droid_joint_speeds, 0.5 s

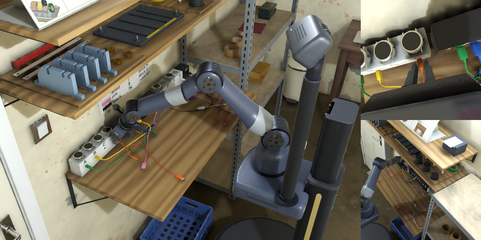R joints -24 52 62 -17 41 35, 683 229 971, 48 0 -88, -1 -100 0, 19. Torso joints 528. Base. Camera -216 1256 2085, 39 -69 -60, -88 -48 -1

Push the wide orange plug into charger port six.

[0.02, -0.25, 0.27, 0.29, -0.11, -0.62, 0.70, 0.000, 0.000, 0.000, 0.000]
